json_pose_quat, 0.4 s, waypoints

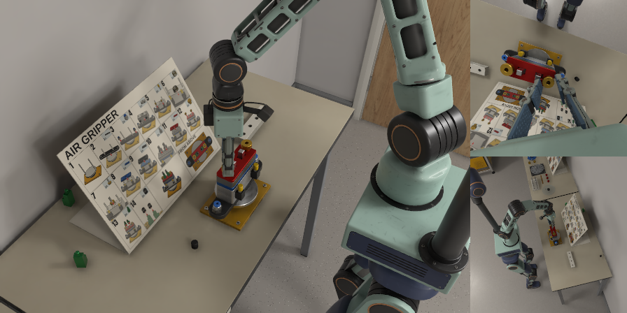R 410 94 188, 0 0 -100, -55 84 0, 33. Base. Camera -3 801 1054, 34 -61 -72, -87 -50 1
{"arm": {"position": [0.410, 0.094, 0.188], "rotation": [0.001, 0.286, -0.958, 0.001], "gripper": 0.033}, "base": [0.000, 0.000, 0.000]}

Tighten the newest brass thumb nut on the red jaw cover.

{"arm": {"position": [0.411, 0.093, 0.188], "rotation": [0.001, 0.281, -0.960, 0.001], "gripper": 0.016}}
